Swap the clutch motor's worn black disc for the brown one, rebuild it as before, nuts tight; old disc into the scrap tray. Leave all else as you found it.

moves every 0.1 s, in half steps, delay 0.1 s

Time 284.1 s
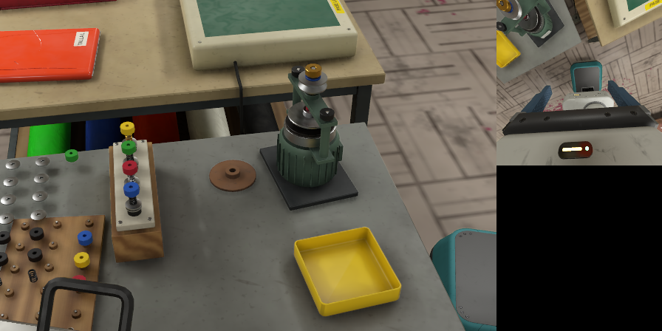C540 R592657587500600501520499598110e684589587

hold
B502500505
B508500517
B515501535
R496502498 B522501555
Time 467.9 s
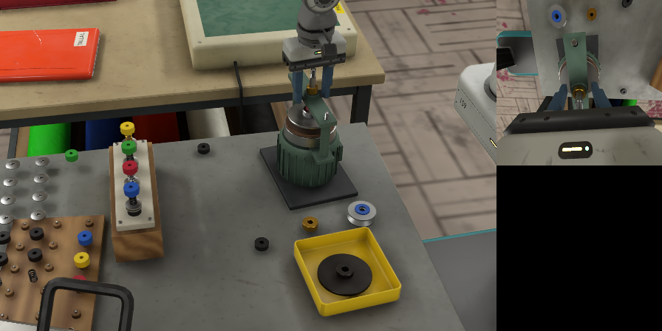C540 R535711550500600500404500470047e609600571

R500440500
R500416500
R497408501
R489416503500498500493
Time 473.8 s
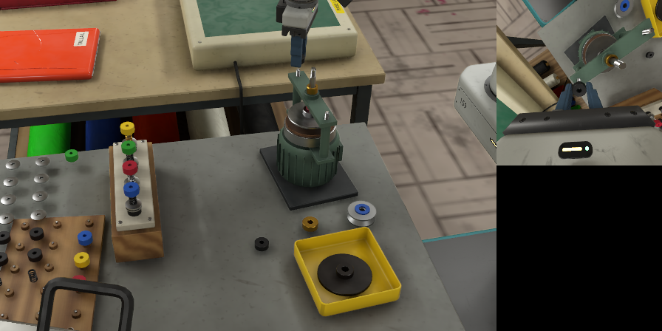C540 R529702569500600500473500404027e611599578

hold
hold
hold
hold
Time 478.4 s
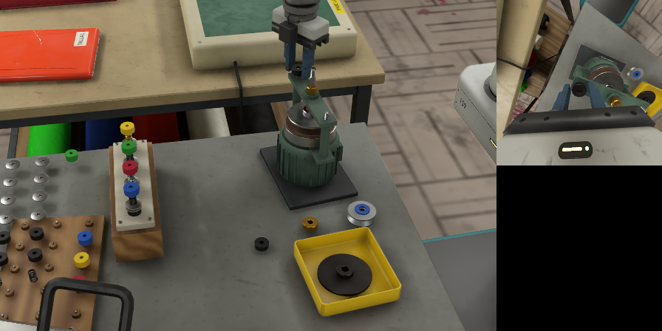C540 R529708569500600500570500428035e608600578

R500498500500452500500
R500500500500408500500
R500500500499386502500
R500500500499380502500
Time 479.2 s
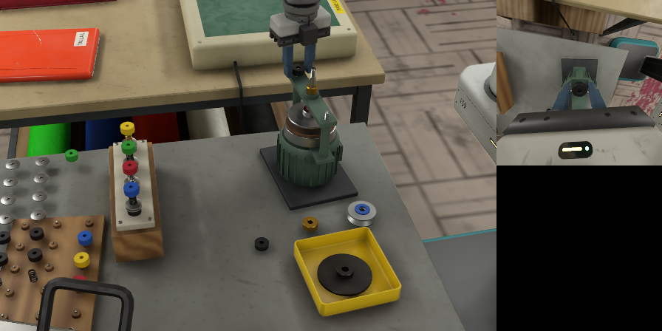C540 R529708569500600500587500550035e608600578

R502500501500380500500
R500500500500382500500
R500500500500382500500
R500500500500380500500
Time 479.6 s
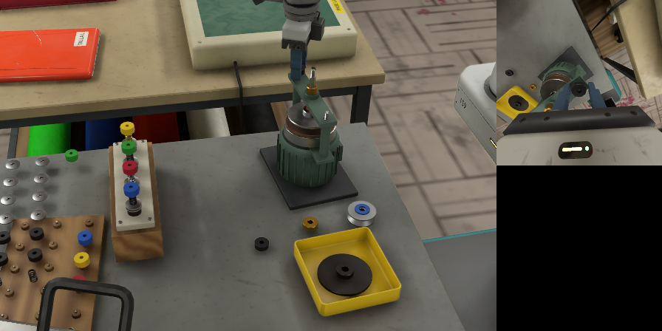C540 R529708569500600500518500598035e608600578

R500500500500380500500
R500498500499382502500
R500498500499382502500
R500500500500382500500
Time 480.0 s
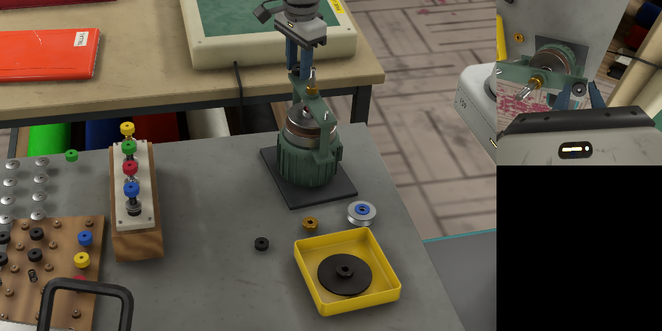C540 R529708569500600500436500577035e608600578

R500500500502380501500
R500500500500380500500
R502498501499382502500
R500500500499382502500
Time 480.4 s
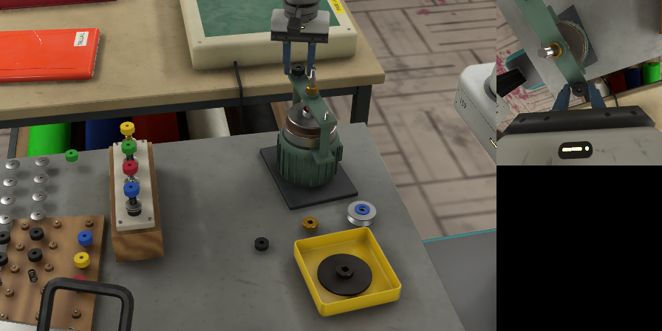C540 R529708569500600500400500500035e608600578

R500500500500380500500
R500500500500380500500
R500500500499382502500
R500500500499390502466
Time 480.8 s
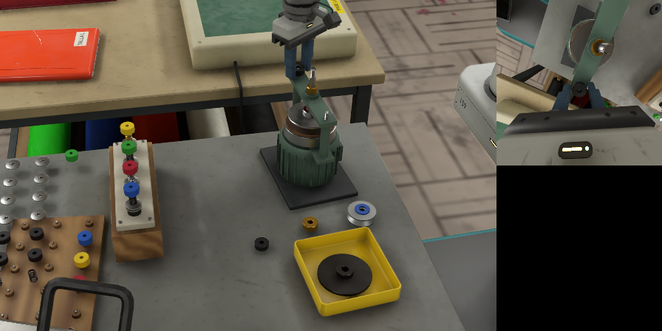C540 R529708569500600500436500423035e608600578

R500498500500430500500
R500500500500474500500
hold
R500500500500508500500
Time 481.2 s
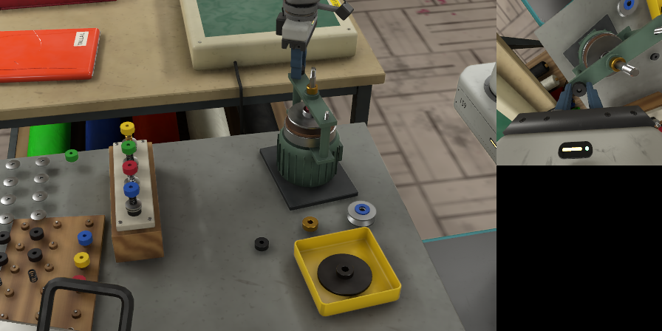C540 R529708569500600500473500404027e608600578

R500500500500548500500
R500500500500592500500
R500500500500614500500
R500500500501618498500
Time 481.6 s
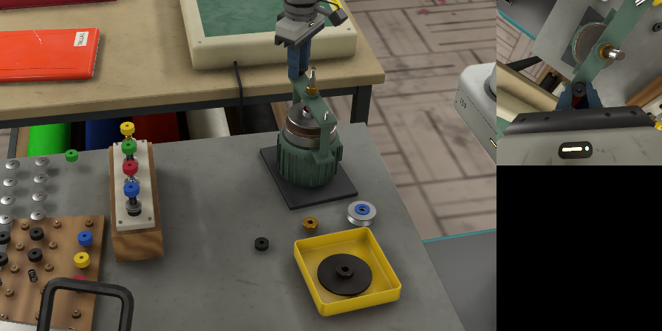C540 R529708569500600500434500425027e608600578

R500500500501620498500
R500500500500620500500
R500500500501618498500
R500500500501618498500
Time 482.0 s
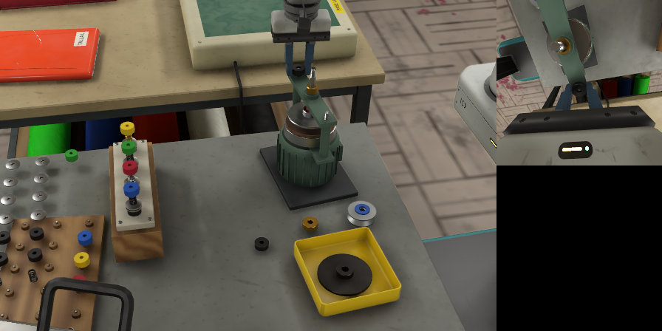C540 R529708569499600500400499503027e608600578

R500500500500620500500
R500500500498620499500
R500500500498620499500
R500500500499618497500
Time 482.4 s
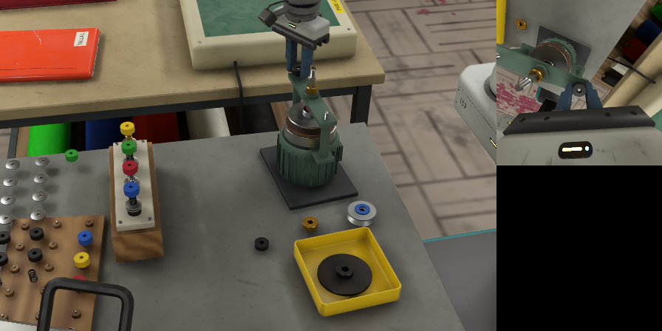C540 R529708569499600500438500578027e608600578

R500500500499618497500
R500500500498620499500
R500500500500620500500
R500500500500618500500
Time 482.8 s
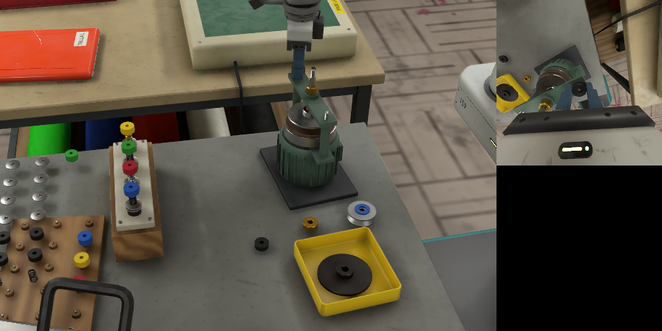C540 R529708569500600500520500598027e608600578

R500500500498618499500
R500500500498620499500
R500500500500620500500
R500500500500620500500
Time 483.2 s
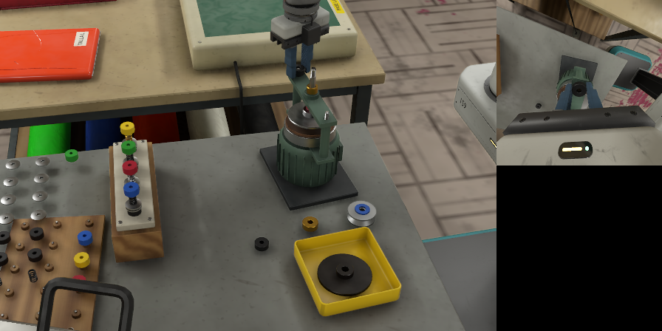C540 R529708569500600500588500548027e608600578

R500500500500618500500
R500500500500618500500
R500500500500620500500
R500500500500612500500
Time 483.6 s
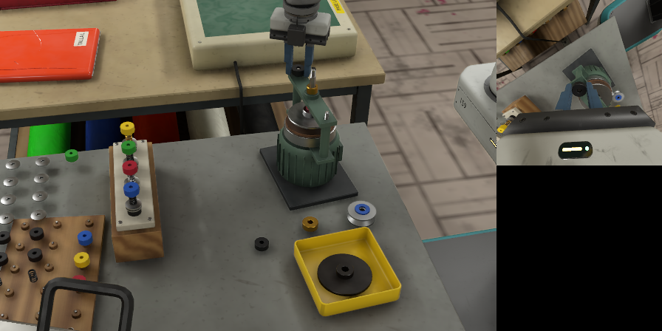C540 R529708569500600500593500464027e608600578

R500500500500570500500
R500500500500526500500
hold
hold
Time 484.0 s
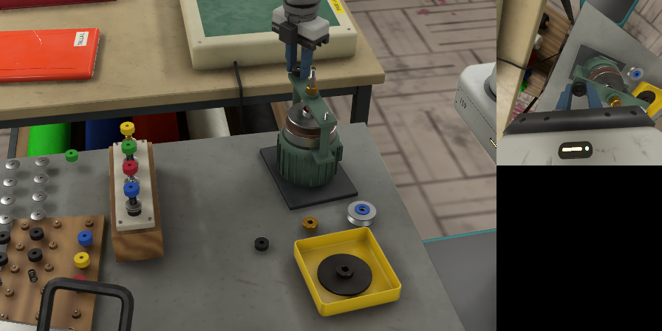C540 R529708569500600500570500428027e608600578

R500500500500500500510
R500500500500500500507
hold
hold
R502500501500492500500
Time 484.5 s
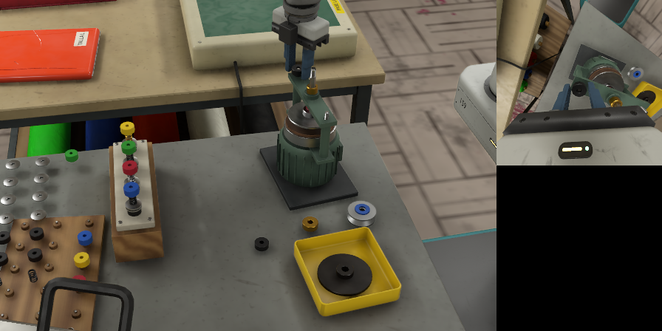C540 R529708569500600500570500428034e608600578

R502500501500452500500
R500500500500408500500
R500498500500386500500
R500498500500382500500
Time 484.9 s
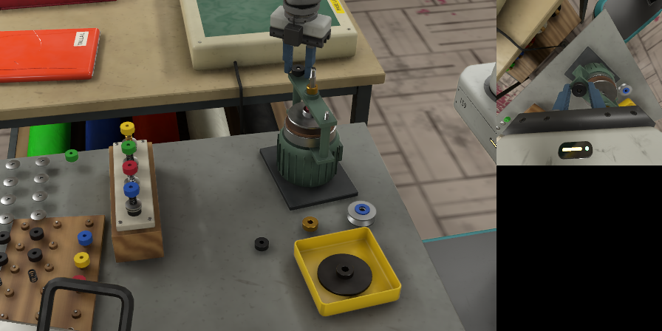C540 R529709569500600500594500466034e608600578

R500500500500380500500
R500500500500380500500
R500500500500382500500
R500500500499382502500
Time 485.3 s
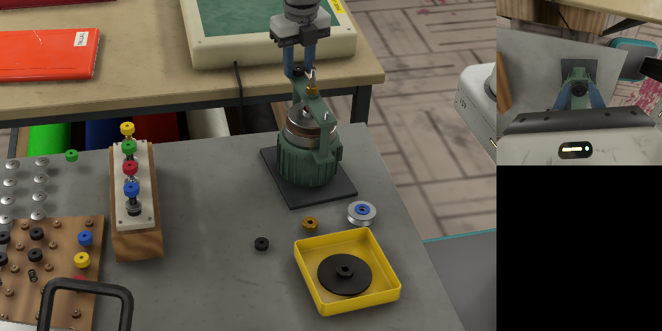C540 R529708569500600500587500550034e608600578

R500500500499380502500
R500498500500380500500
R502498501500382500500
R500500500500382500500
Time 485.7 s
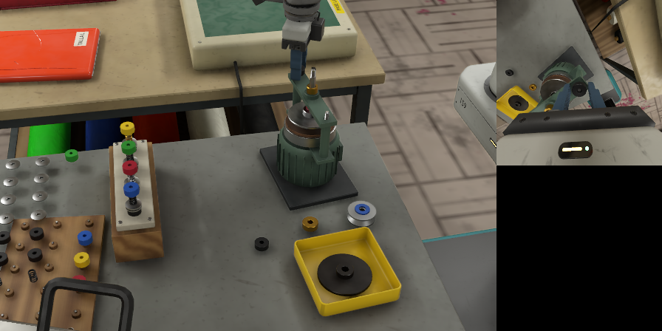C540 R529708569500600500517500598034e608600578

R500500500500382500500
R500500500500380500500
R500500500500380500500
R500500500501382503500
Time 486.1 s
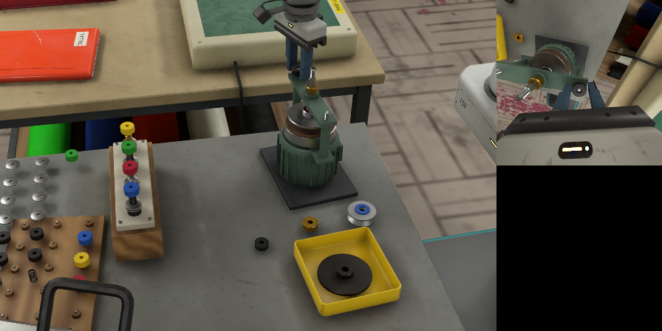C540 R529708569500600500436501577034e608600578

R500500500499382502500
R502498501500380500500
R500500500500380500500
R500500500499382502500
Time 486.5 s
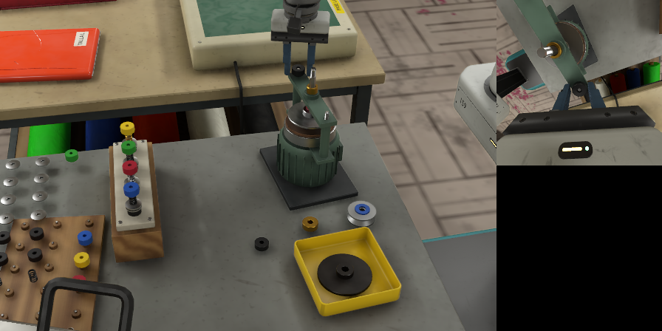C540 R529708569500600500400500500034e608600578

R500500500499382502500
R500498500502382501500
R500500500502380501500
R500500500500388500466
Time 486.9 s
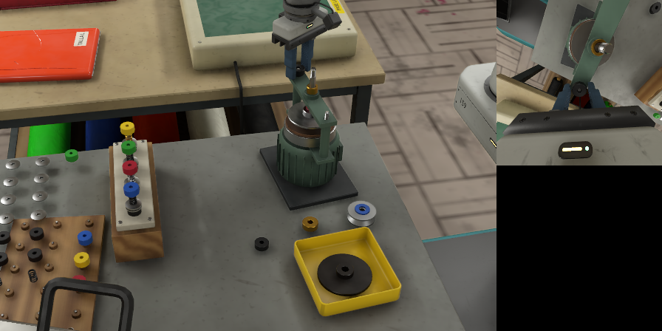C540 R529708569500600500435500424034e608600578

R502500501500430500500
R500500500500474500500
hold
hold
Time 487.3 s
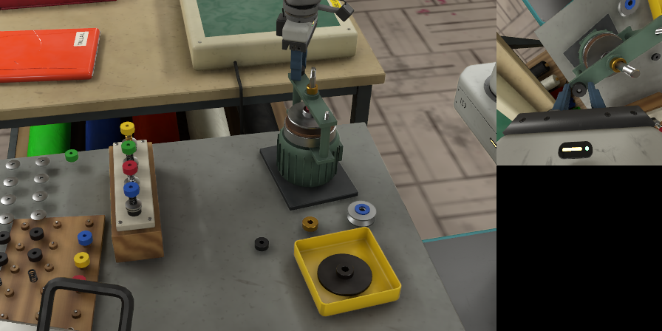C540 R529709569500600500473500404034e608600578

hold
hold
hold
hold
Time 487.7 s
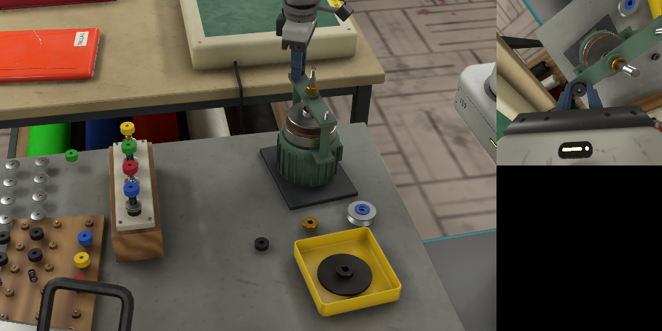C540 R529709569500600500473500404027e608600578

hold
R500498500500508500500
R500498500500548500500
R500498500500592500500
R500498500500614500500
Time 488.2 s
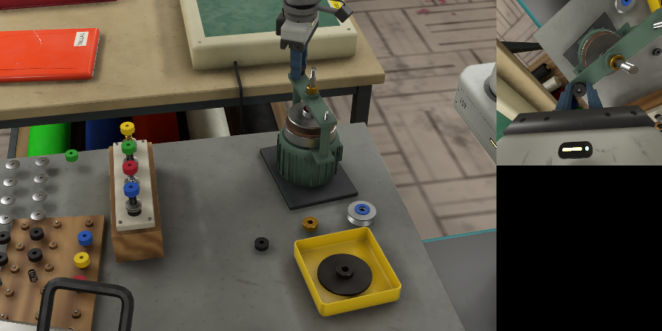C540 R529709569500600500460500409027e608600578

R500498500500618500500
R500500500500620500500
R500500500500620500500
R500498500500618500500
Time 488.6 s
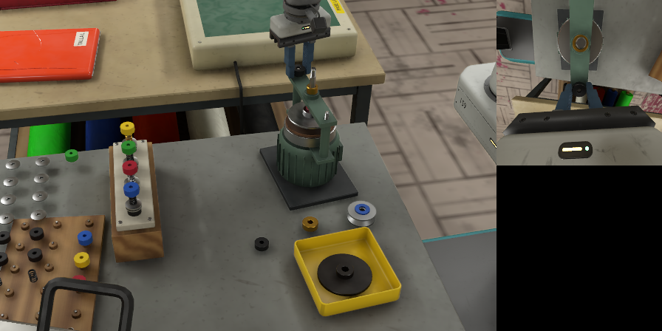C540 R529709569500600500404500470027e608600578

R500498500500618500500
R500498500500620500500
R500498500500620500500
R500498500500618500500
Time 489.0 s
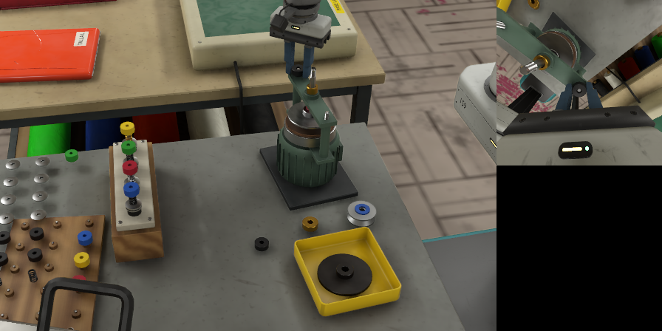C540 R529709569500600500416500554027e608600578

R500498500498618499500
R500498500498620499500
R500498500500620500500
R500498500498620499500
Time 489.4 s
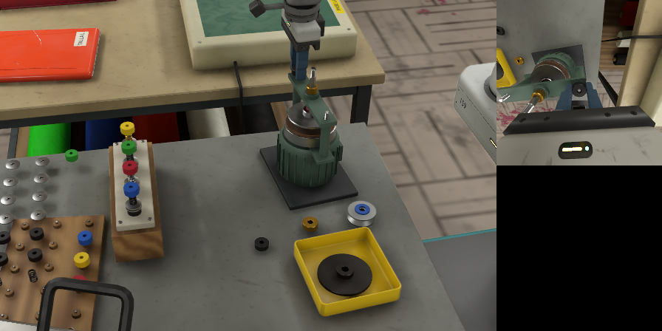C540 R529709569500600500487500599027e608600578

R500498500498618499500
R500498500500618500500
R500498500500620500500
R500500500498620499500
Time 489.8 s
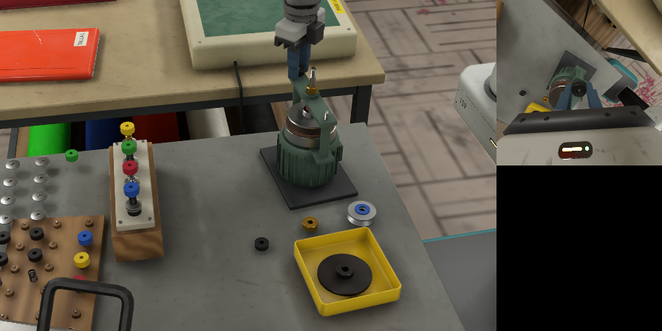C540 R529709569500600500568500574027e608600578

R500500500498618499500
R500500500500618500500
R500500500500620500500
R500498500500620500500
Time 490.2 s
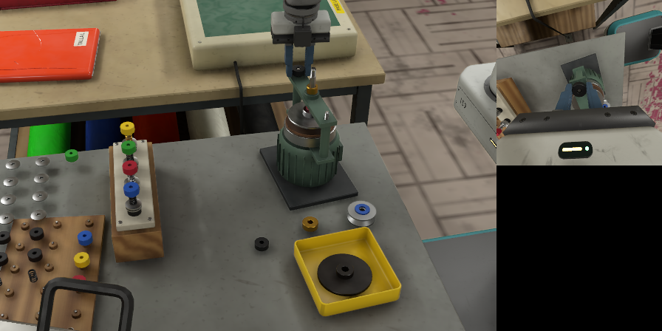C540 R529709569500600500600500496027e608600578

R500498500500612500510
R500498500500570500508
R500498500500526500500
hold
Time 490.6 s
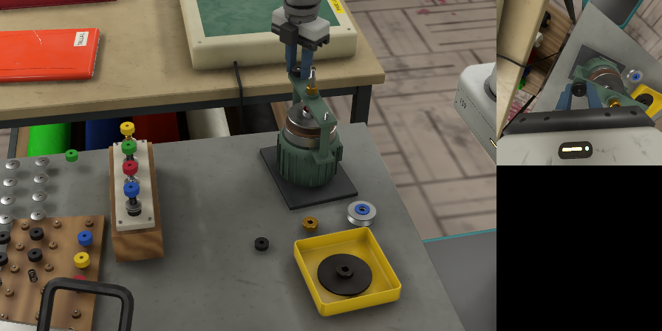C540 R529709569500600500571500430029e608600578

R502500501498492499500
R502500501500452500500
R500500500500408500500
R501500498500384500500
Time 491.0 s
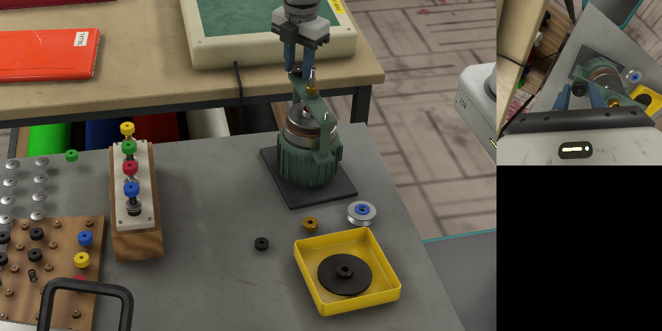C540 R529709569500600500579500439035e608600578

R500500500500382500500
R500500500500382500500
R500500500500380500500
R500500500500380500500
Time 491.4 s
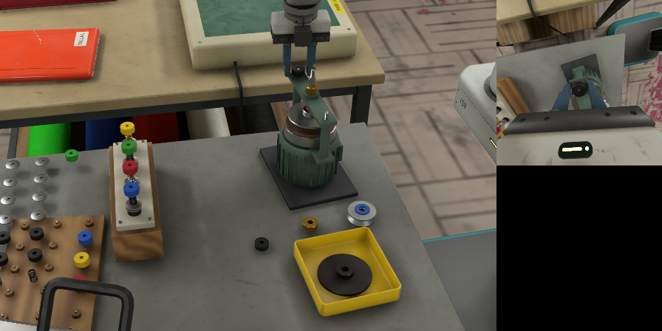C540 R529709569500600500598500519035e608600578

R500500500500382500500
R500500500499382502500
R500500500499380502500
R502498501500380500500
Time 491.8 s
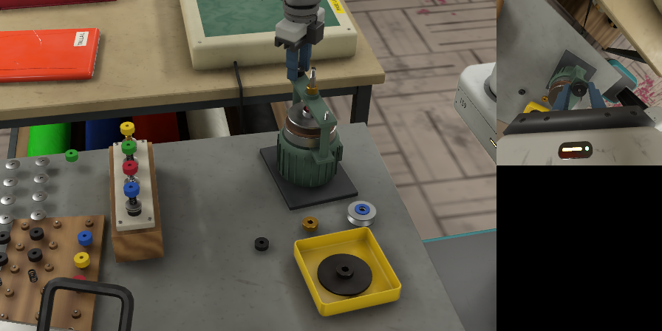C540 R529709569500600500548500587035e608600578

R502498501500382500500
R500500500500382500500
R500500500500382500500
R500500500500380500500
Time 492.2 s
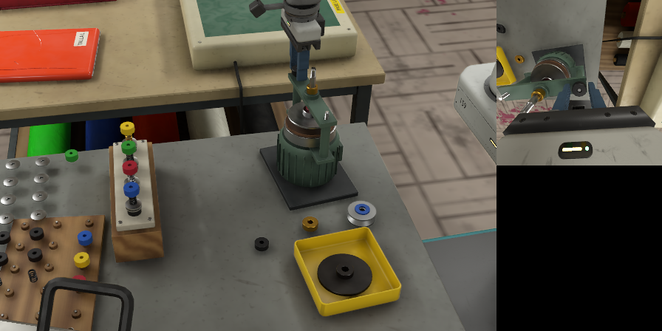C540 R529709569500600500464500593035e608600578

R500500500499380502500
R500500500499382502500
R500498500502382501500
R500498500502380501500
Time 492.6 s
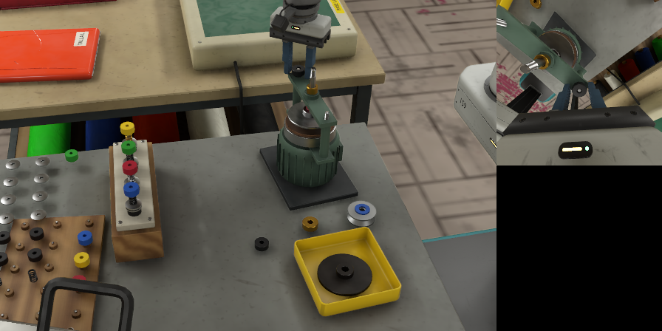C540 R529709569500600499405500532035e608600578

R500500500500380500500
R500500500499382502500
R500500500499382502500
R502500501500382500500
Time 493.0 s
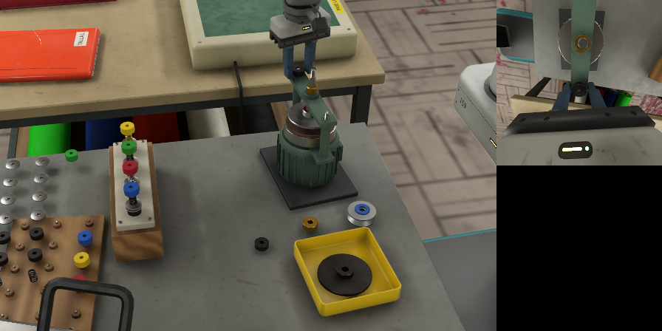C540 R529709569500600500414500448035e608600578

R502500501500388500500
R500500500500428500500
R500498500
hold
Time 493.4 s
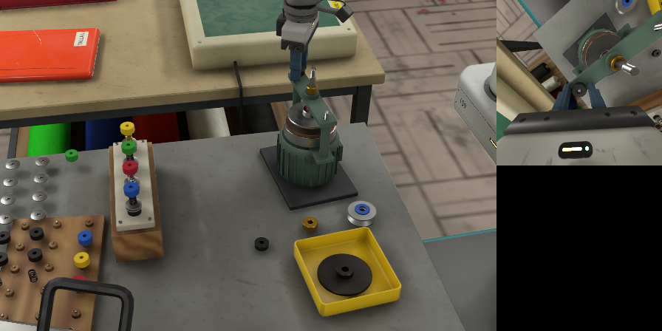C540 R529709569500600500471500404035e608600578

hold
R500500500500500500466
hold
hold
hold
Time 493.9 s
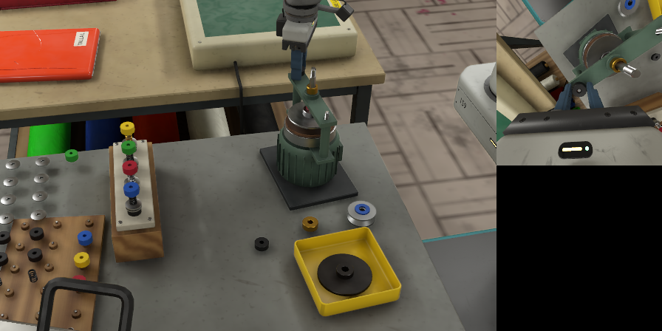C540 R529709569500600500473500404028e608600578

R500500500500508500500
R500500500500548500500
R500500500500592500500
R500500500500614500500
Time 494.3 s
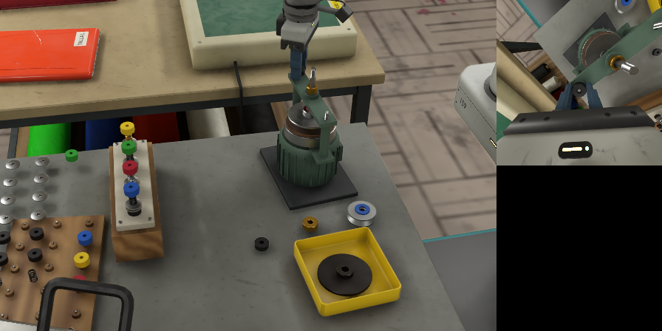C540 R529709569500600500460500408027e608600578

R500500500500620500500
R500500500500620500500
R500500500500618500500
R500500500500618500500
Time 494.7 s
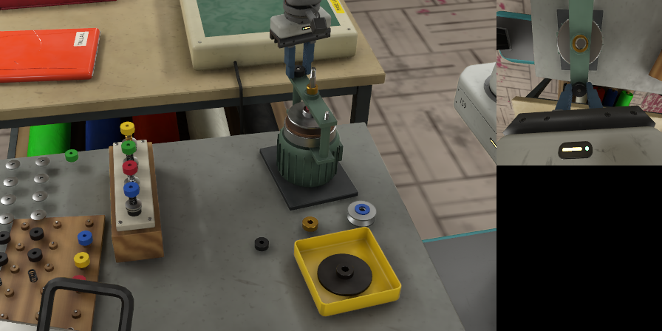C540 R529709569500600500404500470027e608600578

R500500500498620499500
R502500501498620499500
R502500501498620499500
R502500501499618497500
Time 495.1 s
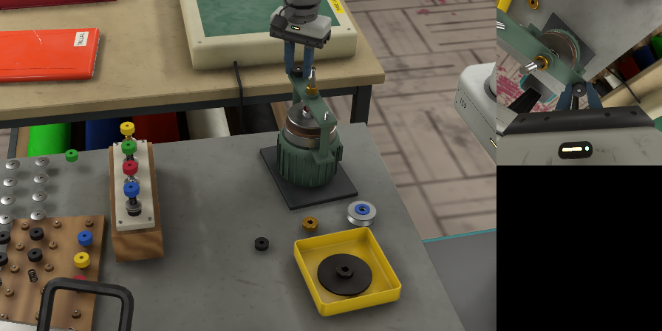C540 R529709569499600500416500554027e608600578

R502500501499618497500
R502500501498620499500
R502500501498620499500
R502500501498618499500
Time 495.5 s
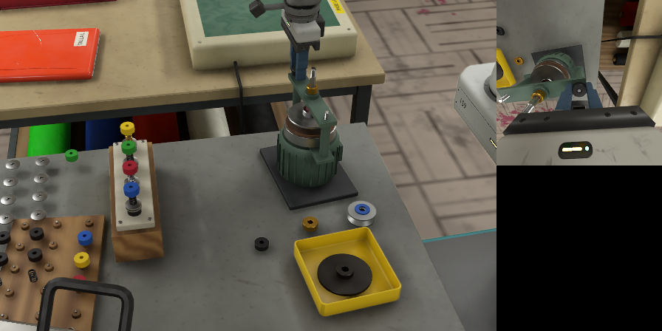C540 R529709569499600500487500599027e608600578

R502500501498618499500
R502500501498620499500
R500500500498620499500
R500500500498620499500
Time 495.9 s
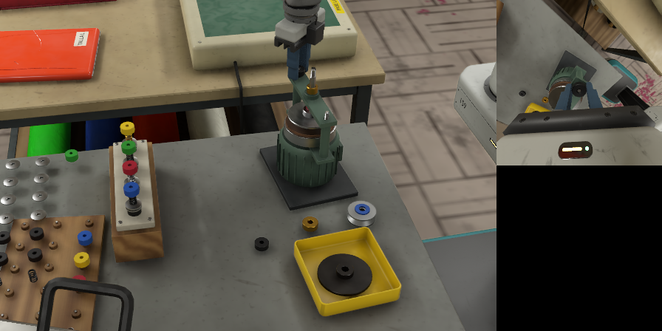C540 R529709569500600501568500574027e608600578

R500500500498620499500
R500500500500618500500
R500500500500618500500
R500500500500620500500
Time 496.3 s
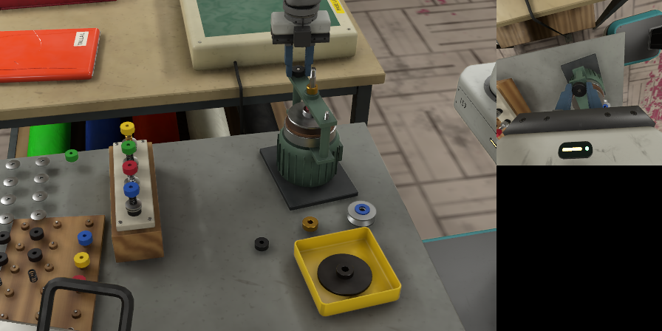C540 R529709569500600500600500495027e608600578

R500500500500612500510
R500500500500570500507
R500500500500526500500
hold
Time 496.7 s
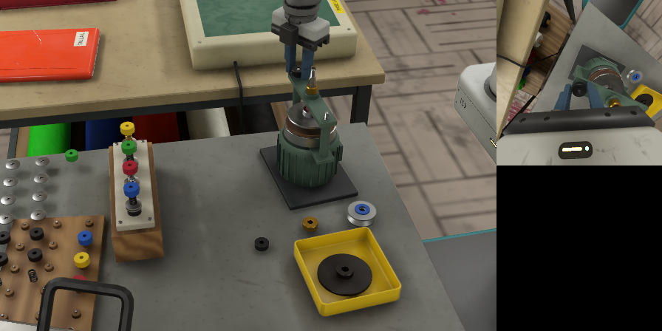C540 R529709569500600500571500430034e608600578

R500500500500492500500
R500500500500452500500
R500498500500408500500
R500498500500384500500
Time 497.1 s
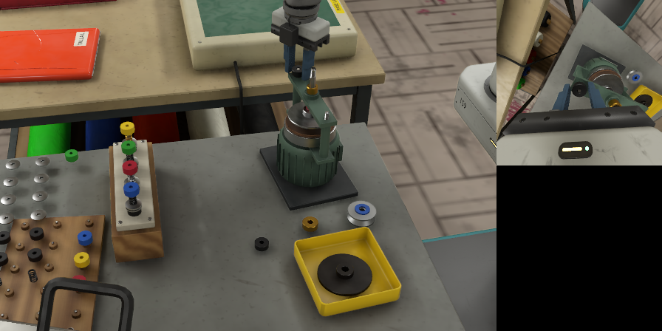C540 R529709569500600500579500439034e608600578

R500500500500380500500
R500500500500382500500
R502500501500382500500
R502500501500380500500
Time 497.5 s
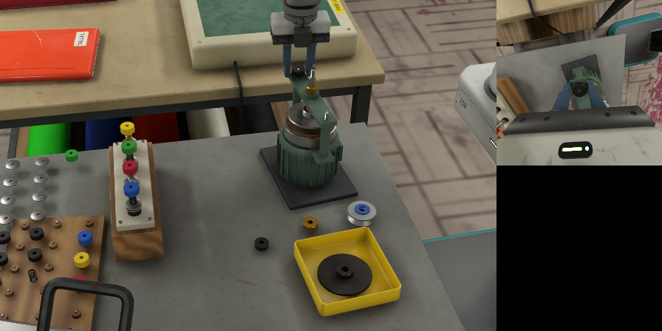C540 R529709569500600500598500519034e608600578

R500500500500380500500
R500500500500382500500
R500498500500382500500
R500498500500382500500
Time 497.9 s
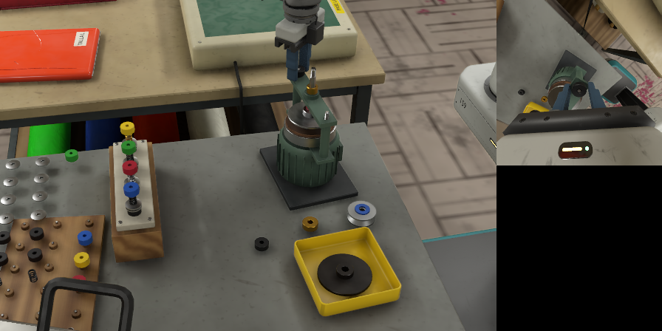C540 R529709569500600500548500588034e608600578

R500500500500380500500
R500500500500380500500
R500500500500382500500
R500500500500382500500
